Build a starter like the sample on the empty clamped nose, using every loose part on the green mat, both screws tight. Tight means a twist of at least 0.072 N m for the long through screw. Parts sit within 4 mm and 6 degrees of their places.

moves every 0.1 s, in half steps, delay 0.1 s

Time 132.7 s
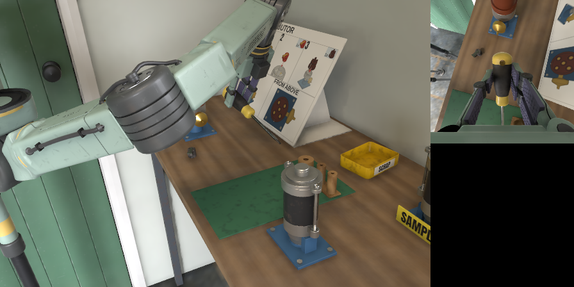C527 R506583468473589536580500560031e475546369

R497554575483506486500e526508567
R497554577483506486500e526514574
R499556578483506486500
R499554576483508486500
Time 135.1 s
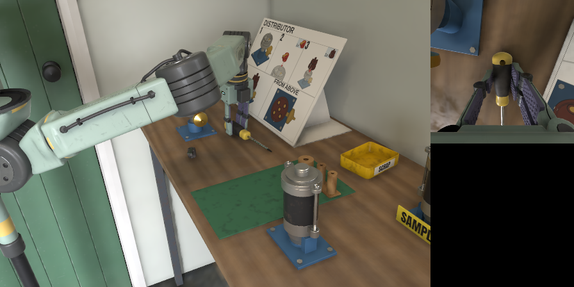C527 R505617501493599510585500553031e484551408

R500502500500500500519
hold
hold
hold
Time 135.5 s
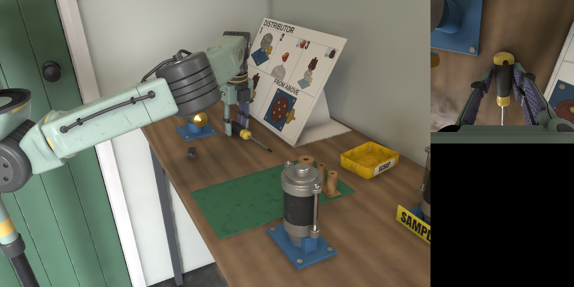C527 R505618501493599510585500553045e484551408

hold
hold
R500498500
R500486500
R500470500
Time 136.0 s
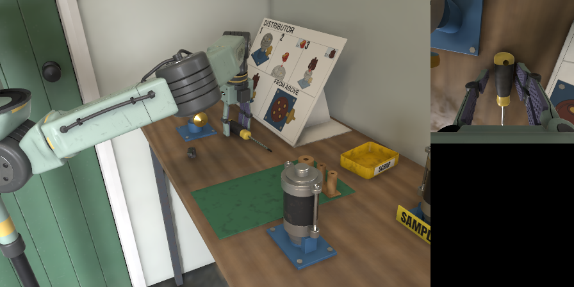C527 R505617501493599510585500553050e484551408

R500444498502502500500
R497422495504504501500
R491414484507510504500e495484468
R483416474513516507500e497492450
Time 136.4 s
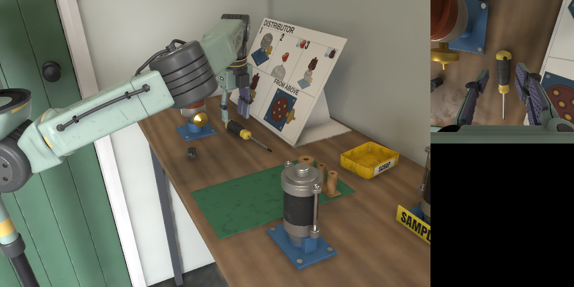C527 R505602500493599514587499550050e483546405

R473424467512516509500e493490441
R462426467511512507500e494498445
R458426470502502502500e493490468
R460426470492492498500
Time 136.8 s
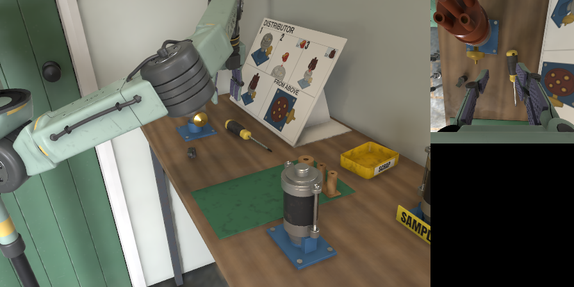C527 R498586493491597521590499543050e481544394

R461430473489486495500e487466503
R466436478489486495500e494486509
R475450482490490498500e497492512
R481462485492492498500e496486509
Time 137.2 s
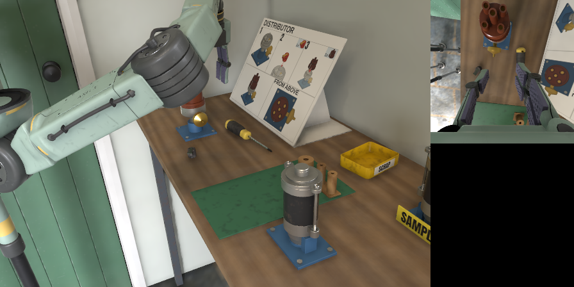C527 R491572488493599513586499550050e479539395

R486474491494494499500e495486505
R491484494496496499500
R497494497
R498498500
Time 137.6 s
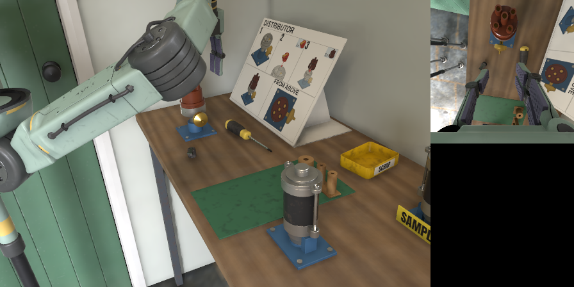C527 R489568486494599511585500553050e478537396

hold
hold
hold
hold
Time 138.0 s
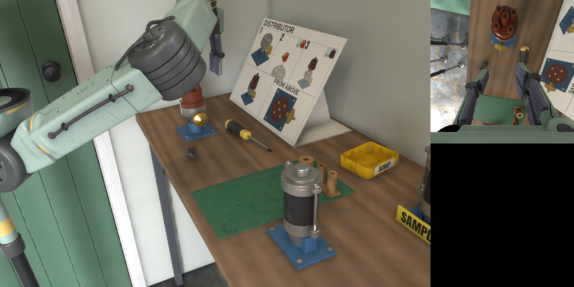C527 R488568486494599510585500553050e478537396

hold
hold
hold
hold
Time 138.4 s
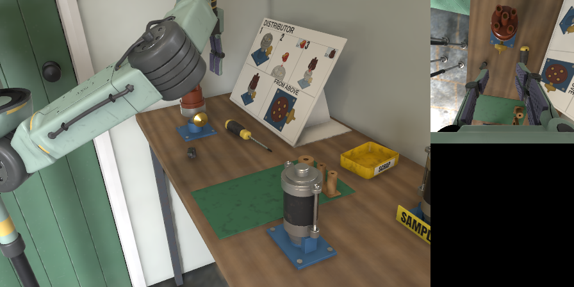C527 R488568486493599510585500553050e478537396

done
